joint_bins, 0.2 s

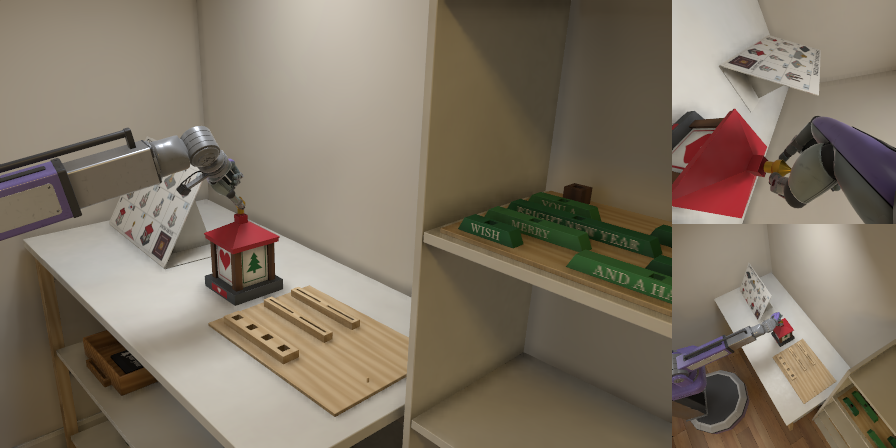R joints -4 101 139 38 -67 -103, 765 160 1026, 60 1 -80, 0 100 0, 2, tips 16 31 122, 15 64 122, 7 33 70, -8 29 64, -17 31 56. Torso joints 578. Base. Camera 371 -1199 1494, 41 84 -35, 90 -43 1

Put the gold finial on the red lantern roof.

128 128 128 128 128 128 0 128 128 128 128 128 128 128 128 128 128 128 128 128 128 128 128 128 128 128
